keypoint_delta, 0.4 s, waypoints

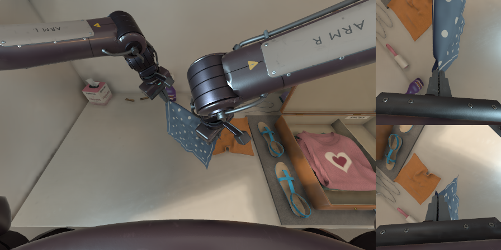R 95 398 267, 22 95 22, -67 31 -68, 2. L -92 395 450, 22 95 22, -66 31 -68, 1. Base. Head 0 52. Camera 725, 0 79 62, 100 0 0

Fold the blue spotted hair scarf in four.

R496500500498501497504498503 L496500500504499503499502497 B500501500 E501500
